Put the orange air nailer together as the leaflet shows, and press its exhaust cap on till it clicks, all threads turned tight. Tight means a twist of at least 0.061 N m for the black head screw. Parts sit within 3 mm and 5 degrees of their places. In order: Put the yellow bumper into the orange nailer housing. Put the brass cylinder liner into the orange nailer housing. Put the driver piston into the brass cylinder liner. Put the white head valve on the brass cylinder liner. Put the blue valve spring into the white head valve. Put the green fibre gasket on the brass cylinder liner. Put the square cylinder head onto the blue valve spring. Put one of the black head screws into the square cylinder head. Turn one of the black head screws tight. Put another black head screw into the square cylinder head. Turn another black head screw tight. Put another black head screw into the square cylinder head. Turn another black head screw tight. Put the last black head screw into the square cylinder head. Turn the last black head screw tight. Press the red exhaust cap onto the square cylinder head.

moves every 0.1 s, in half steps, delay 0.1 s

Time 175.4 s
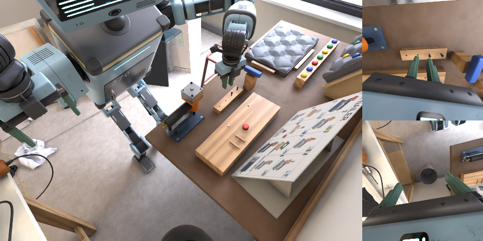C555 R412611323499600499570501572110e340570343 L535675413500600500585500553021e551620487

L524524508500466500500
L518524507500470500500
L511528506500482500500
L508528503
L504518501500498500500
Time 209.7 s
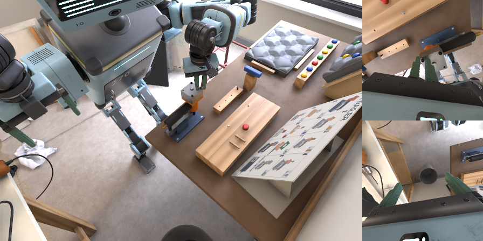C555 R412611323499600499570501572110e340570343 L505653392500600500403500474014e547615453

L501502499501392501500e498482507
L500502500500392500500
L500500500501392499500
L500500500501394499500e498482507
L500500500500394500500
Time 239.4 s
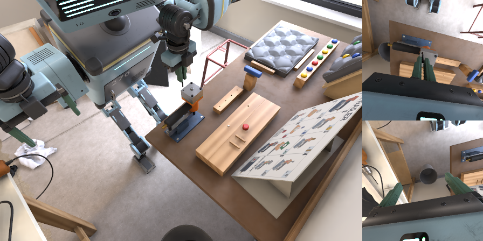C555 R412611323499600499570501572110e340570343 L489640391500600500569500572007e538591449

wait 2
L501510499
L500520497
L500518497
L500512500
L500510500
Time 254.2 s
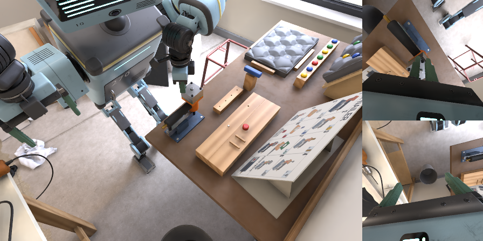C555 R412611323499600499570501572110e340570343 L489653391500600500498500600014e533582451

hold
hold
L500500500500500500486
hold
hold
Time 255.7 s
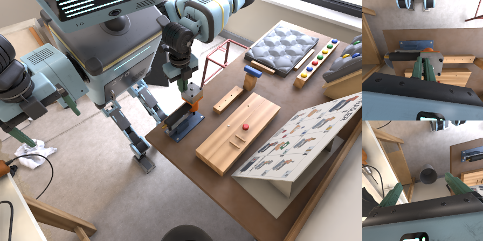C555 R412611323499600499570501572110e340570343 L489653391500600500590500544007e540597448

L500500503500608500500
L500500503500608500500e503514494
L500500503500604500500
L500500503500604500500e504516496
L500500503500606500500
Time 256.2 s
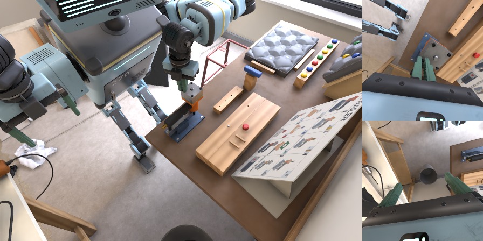C555 R412611323499600499570501572110e340570343 L489653391500600500586500449007e541602446

L500500503500608500500e504522493
L500500503499608501500
L500500503499608501500
L500500503500608500500e502518493
L500500503500606500500
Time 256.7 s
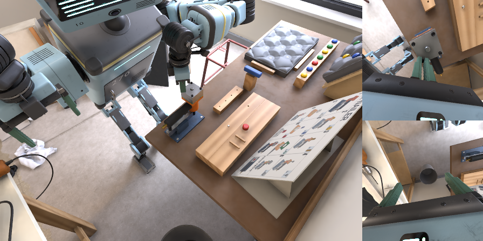C555 R412611323499600499570501572110e340570343 L489653391500600500502500400007e543609444

L501500501500606500500
L500500500500608500500
L500500500499608501500e502522493
L500498500499608501500
L499498501499608501500e501508499
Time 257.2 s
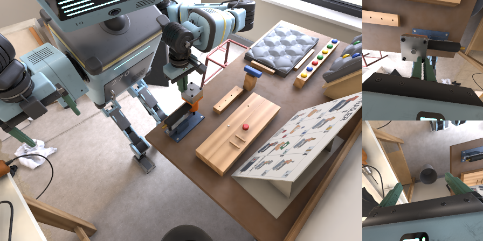C555 R412611323499600499570501572110e340570343 L489653391500600500417500444007e543615442

L500498500499608501500e499492504
L499498501499608501500
L499498501499598501500e500510497
L499498501499560501500
hold
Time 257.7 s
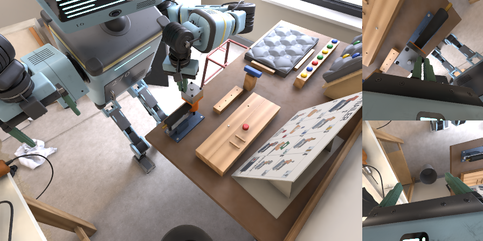C555 R412611323499600499570501572110e340570343 L489653391500600500406500534007e543617442

L499498501500502500500
hold
L499498501500500500510
L499498501500500500507
hold
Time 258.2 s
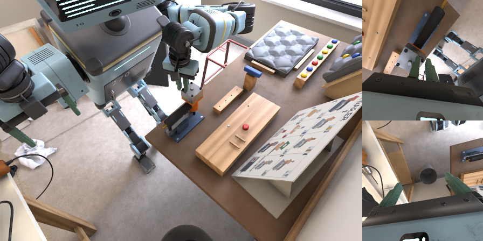C555 R412611323499600499570501572110e340570343 L489653391500600500408500538017e543617442

hold
L501502499500488500500
L500502500500450500500e498470510
L500500500501412499500e500452517
L500498500501396499500
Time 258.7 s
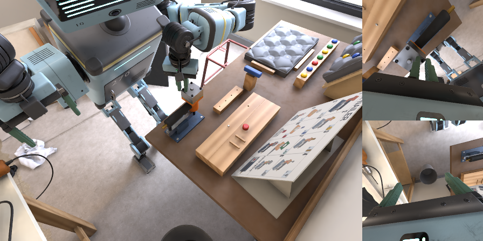C555 R412611323499600499570501572110e340570343 L489653391500600500401500514014e543615443

L500500500501394501500e497470511
L500500500500392500500
L500500500501392499500
L500500500501394499500
L500500500500394500500e496474510
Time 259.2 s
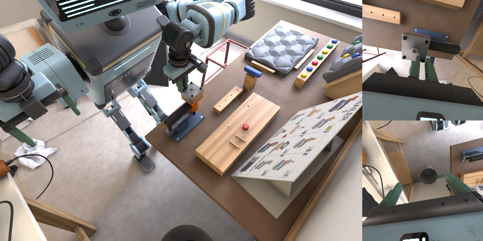C555 R412611323499600499570501572110e340570343 L489653391500600500435500424014e542606445

L500500500500392500500
L500498500500392500500
L500500500501394499500
L500500500501394499500
L500500500500392500500
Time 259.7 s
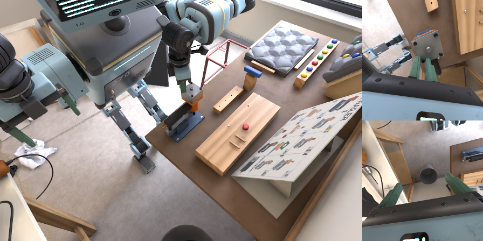C555 R412611323499600499570501572110e340570343 L489653391500600500530500404014e541600447

L500500500500392500500e493472510
L501500501500394500500
L500500500500394500500
L500500500503392500500e487470507
L501498499503392500500
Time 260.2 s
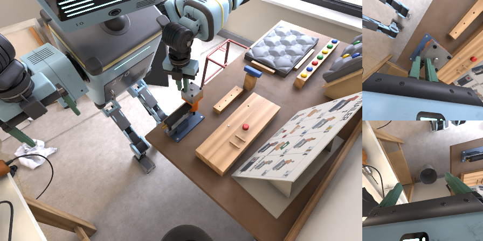C555 R412611323499600499570501572110e340570343 L489653391500600500597500474014e539594449

L500498500500394500500
L500500500499394499500e484466510
L500502500500392500500
L500500500500392500500e481468507
L500500500500396500500
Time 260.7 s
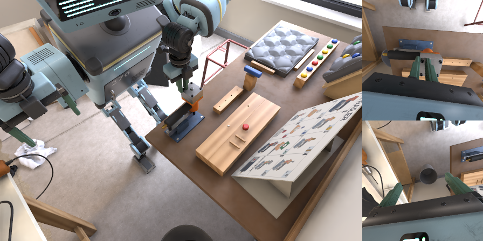C555 R412611323499600499570501572110e340570343 L489653391500600500573500568014e535585451

L500500500501398499500
L500500500501398501500e491488503
L501498499500402500500e499498501
L501500501500436500500
hold
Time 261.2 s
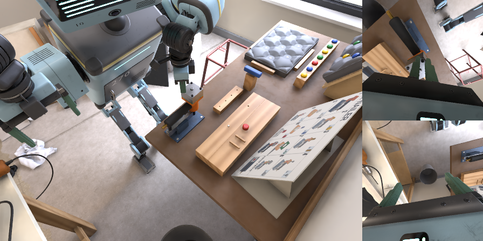C555 R412611323499600499570501572110e340570343 L489653391500600500491500600014e531580452

L500500500500496500500
L500500500500500500486
L500500500
hold
hold
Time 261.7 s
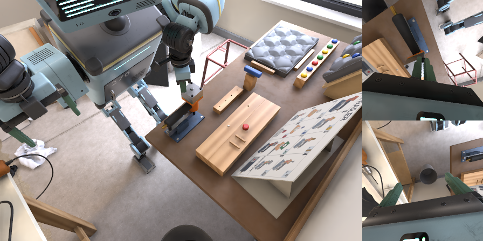C555 R412611323499600499570501572110e340570343 L489653391500600500486500599007e531580452

L499500501500506500500
L499500501500542500500e528546489
L499500501500582500500e544576482
L499500501501602501500
L499500501501606501500
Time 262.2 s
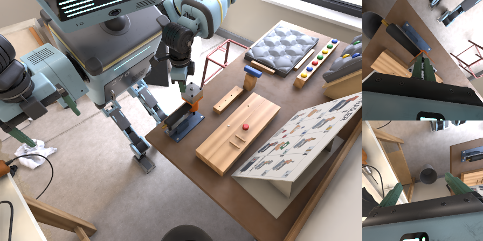C555 R412611323499600499570501572110e340570343 L489653391500600500526500597007e536588450

L499500501499608501500e516534496
L499500501499608501500
L500500503500608500500e509528492
L500500503500608500500
L500500503500608500500e507526493
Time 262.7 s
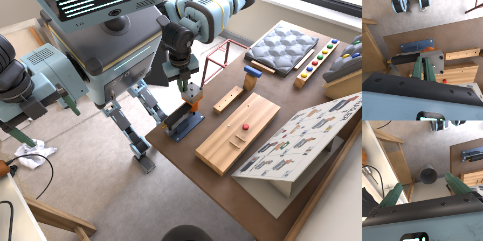C555 R412611323499600499570501572110e340570343 L489653391500600500595500530007e540597448

L500498503501608501500e506520494
L500498503500608500500e503510497
L500498503500608500500
L500498503500608500500
L500498503500608500500e504522493
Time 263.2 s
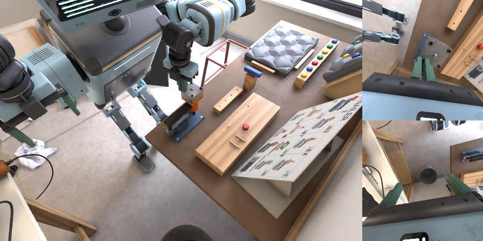C555 R412611323499600499570501572110e340570343 L489653391500600500577500436007e542603446

L500498503500608500500
L500498503500608500500
L501498501499608501500e503522494
L501498501499608501500
L501498501500606500500
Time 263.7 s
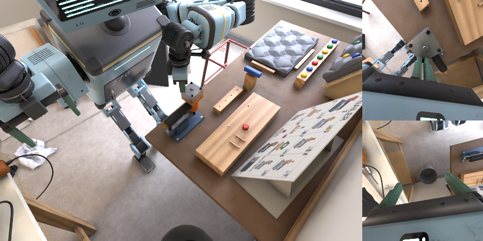C555 R412611323499600499570501572110e340570343 L489653391499600500486500401007e543610444

L501498501499606499500e500520492
L500498500497606500500
L500498500499608501500e500514494
Re500498500 L500498500499608501500e500492503
L500498500499606501500
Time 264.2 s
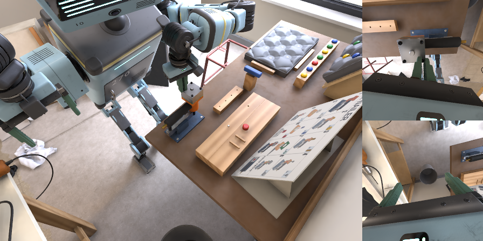C555 R412610323499600499570501572110e340570343 L489653391500600500409500458007e543616442

L500498500499606501500e499510496
L500498500499602501500
L500498500499566501500
L499498501500526500500
hold
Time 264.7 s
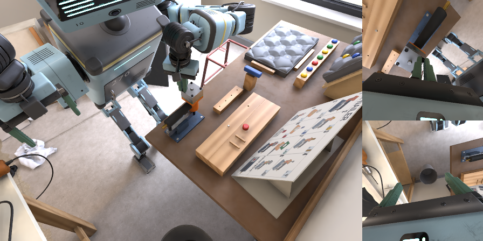C555 R412611323499600499570501572110e340570343 L489653391500600500406500535007e543618442

hold
L497498500500500500510
L497498500500500500507
L500498500
hold
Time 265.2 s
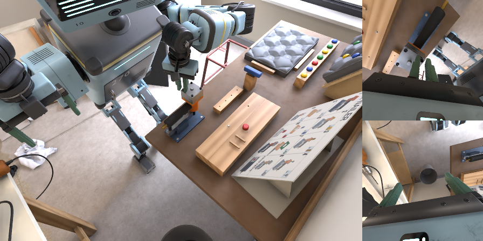C555 R412611323499600499570501572110e340570343 L489653391500600500407500536014e543618441

L500500500500494500500
L500500500500460500500e498472510
L500500500500418500500e498448518
L501500501500396500500
L500502500501392499500e498472510
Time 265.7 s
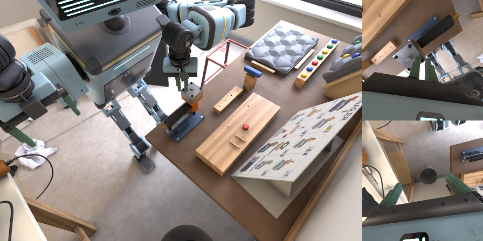C555 R412611323499600499570501572110e340570343 L489653391500600500400500496014e543612443

L501500499501394499500
L500500500500394500500
L500500500500392500500e496472510
L501500501501392499500
L500498500500392500500
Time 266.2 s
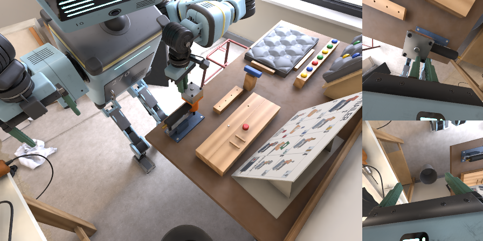C555 R412611323499600499570501572110e340570343 L489653391500600500450500413014e542605446

L500500500500394500500
L500500500501394501500
L500500500501392501500
L500500500501392499500
L500500500501394499500e490470507
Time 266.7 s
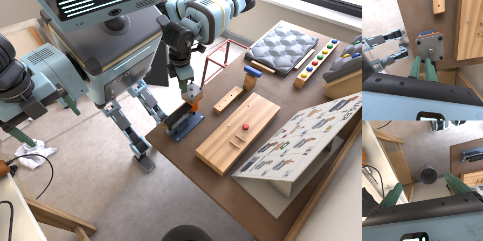C555 R412611323499600499570501572110e340570343 L489653391500600500555500417014e541599448

L500500500501394499500
L500498500500392500500
L500500500500392500500e489470508
L500500500500394500500
L500500500500394500500e483468505
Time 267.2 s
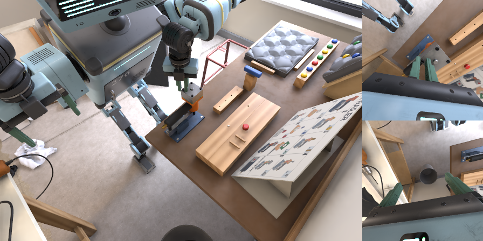C555 R412611323499600499570501572110e340570343 L489653391500600500600500492014e538592449

L500500500501392499500
L500500500501392499500e481466507
L500500500500394500500
L500500500500396500500e481466510
L501500501500396500500
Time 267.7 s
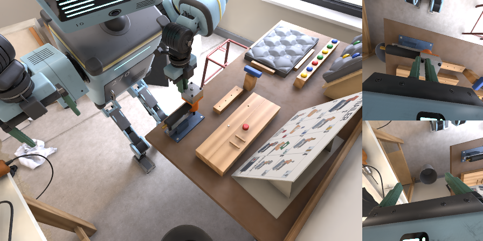C555 R412611323499600499570501572110e340570343 L489653391500600500560500580014e534584451

L500498500500398500500e490486504
L500500500500400500500e501502501
L500500500500428500500
L500500500500470500500
L500500500500494500500
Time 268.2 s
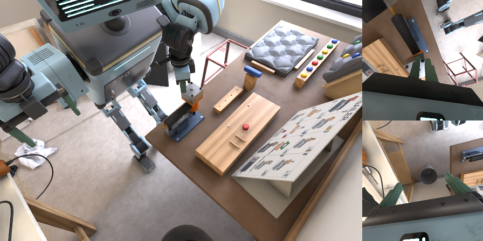C555 R412611323499600499570501572110e340570343 L489653391500600500485500599014e531580452

L500500500500500500486
hold
hold
hold
L501500501500502500500
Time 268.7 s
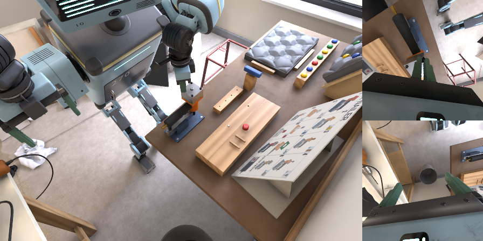C555 R412611323499600499570501572110e340570343 L489653391500600500484500599007e531579452

L499500501500532500500e526538492
L499500501500576500500e543572484
L499500501501600501500
L499500501501608501500
L499500501499608501500
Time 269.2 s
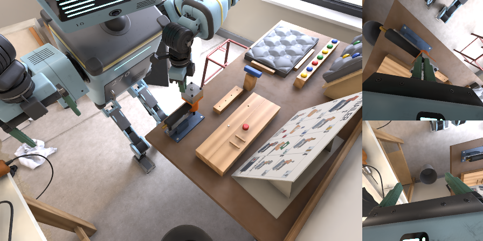C555 R412611323499600499570501572110e340570343 L489653391500600500539500592007e537590450

L499500501499608501500e514532495
L499500501501608501500
L500500503501610501500e507524493
L500500503500610500500
L500500503500608500500
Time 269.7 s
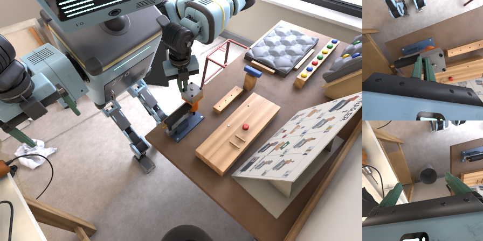C555 R412611323499600500570501572110e340570343 L489653391500600500599500515007e540598448

L500500503500608500500e503514494
L500498503500608500500
L500498503500608500500
L500498503499608501500e506526494
L500498503499608501500
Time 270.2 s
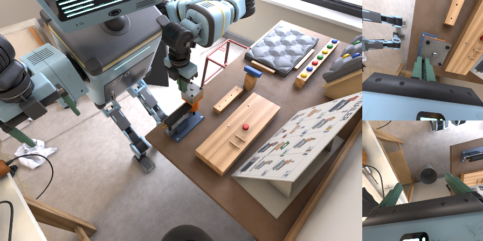C555 R412611323499600499570501572110e340570343 L489653391500600500566500425007e542604446

L500498503500608500500e503518494
L500498503500608500500
L500498503500610500500
L499498501500610500500e503524492
L499498501500608500500
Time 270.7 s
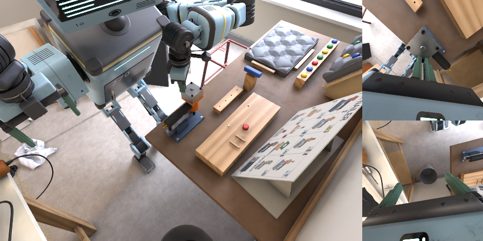C555 R412611323499600499570501572110e340570343 L489653391500600500472500404007e543611444

L499498501499608501500e500522492
L500498500499608501500
L499498501499608501500e501512496
L499498501499608501500e499492501
L499498501499608501500e501496501
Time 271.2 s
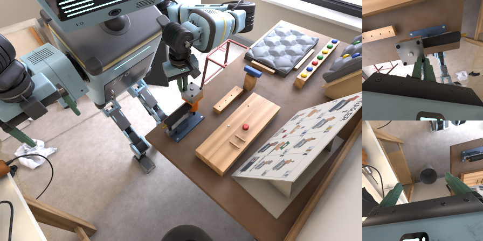C555 R412611323499600499570501572110e340570343 L489653391500600500404500473007e543616442

L499498501499606501500
L499498501499576501500
L499498501500532500500
hold
hold
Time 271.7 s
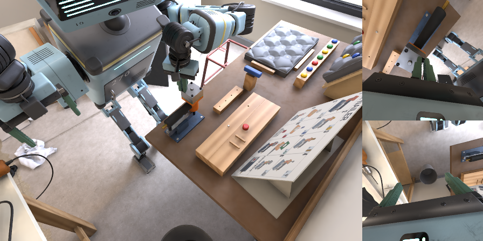C555 R412611323499600499570501572110e340570343 L489653391500600500407500536007e543618441

L499498501500500500510
L499498501500500500507
hold
hold
L501500499501486501500e500490503
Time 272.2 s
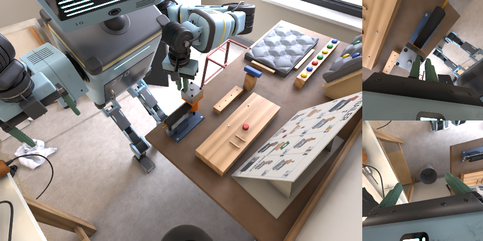C555 R412611323499600499570501572110e340570343 L489653391500600500407500536014e543618441

L501500499501446501500e498462513
L500500500500410500500e495448515
L499498501501396499500
L500500500501392499500
L501502499500392500500e496476507
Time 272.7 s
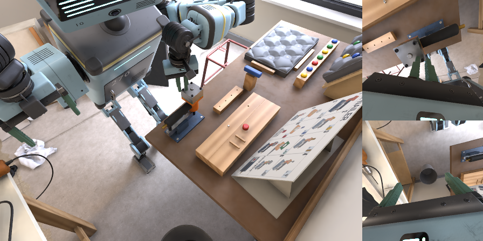C555 R412610323499600499570501572110e340570343 L489653391500600500404500471014e543610444

L501500501500392500500
L500498500500394500500e496472510
L500500500501394499500
L500500500501392499500
L500500500500392500500
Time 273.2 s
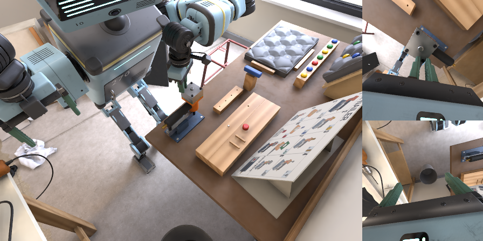C555 R412611323499600499570501572110e340570343 L489653391500600500474500404014e542603446

L500500500500394500500
L500500500501394499500
L500500500501392499500
L500500500500392500500e490472507
L500500500500392500500
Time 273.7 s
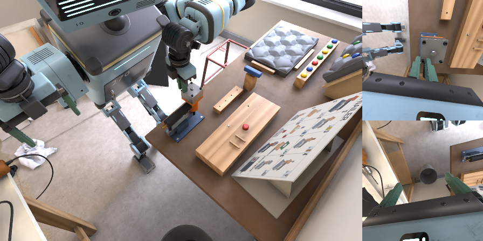C555 R412611323499600499570501572110e340570343 L489653391500600500568500426014e540598447

L500500500500394500500e489470508
L500500500501394501500
L500498500500392500500e486468508
L500498500500392500500
L500500500501394499500e483464508
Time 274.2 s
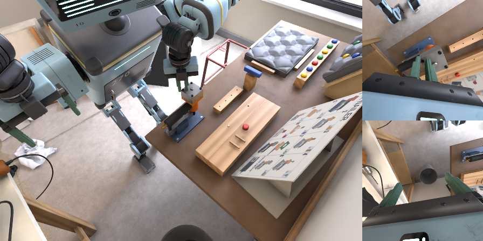C555 R412611323499600499570501572110e340570343 L489653391500600500598500518014e537590450

L501500501503394500500
L501500499500394500500
L500500500500396500500e480466508
L500500500500396500500e483474505
L500500500500398500500e499498501
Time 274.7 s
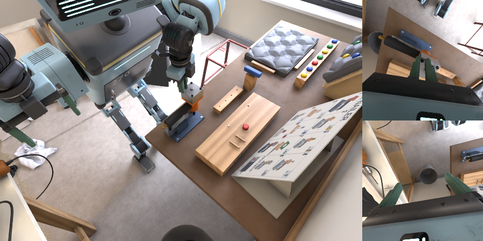C555 R412611323499600499570501572110e340570343 L489653391500600500539500592014e532581452

L500500500501406499500
L501500501500440500500
L500500500500478500500
hold
L500500500500500500486
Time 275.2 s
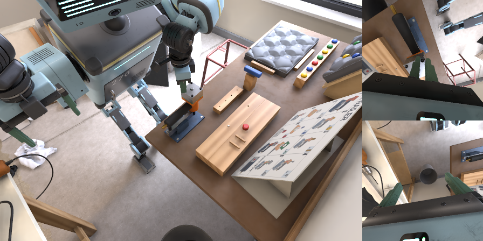C555 R412611323499600499570501572110e340570343 L489653391500600500484500599014e531579452

hold
hold
hold
L499500501500508500500e509512497
L499500501500546500500e534554489
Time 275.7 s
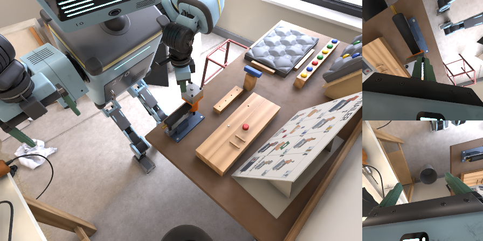C555 R412611323499600499570501572110e340570343 L489653391500600500485500599007e531579452

L499500501500586500500e541572485
L499498501499604501500
L499498501500608503500
L499498501500610500500
L499498501500610500500e511530492
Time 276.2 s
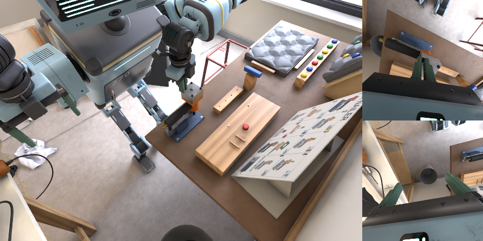C555 R412611323499600499570501572110e340570343 L489653391500600500570500572007e539595449

L500498503500608500500
L499498504501608501500e509524495
L500498503501610501500
L500498503500610500500e506520494
L500498503500608500500e503510497
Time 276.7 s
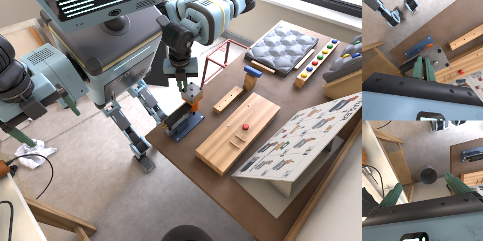C555 R412611323499600499570501572110e340570343 L489653391500600500599500489007e541600447

L500498503500608500500
L500498503500610500500
L500498503500610500500e504522493
L500498503500608500500
L500498503500608500500
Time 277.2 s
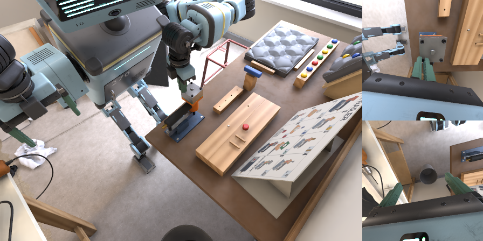C555 R412611323499600499570501572110e340570343 L489653391500600500535500406007e542607445

L501498501499610501500e503522494
L501498501499610501500
L501498501500608500500
L501498501500608500500e500520492
L500498500499606501500
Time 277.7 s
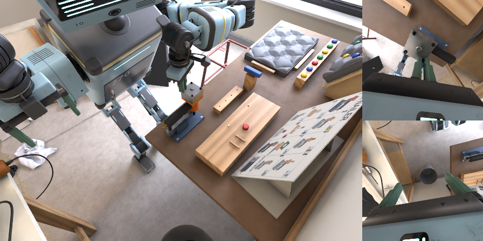C555 R412611323499600499570501572110e340570343 L489653391500600500447500415007e543613443

L500498500499606501500
L500498500499608501500e500502503
L500498500497608500500e499486504
L500498500497608500500
L500498500499600501500
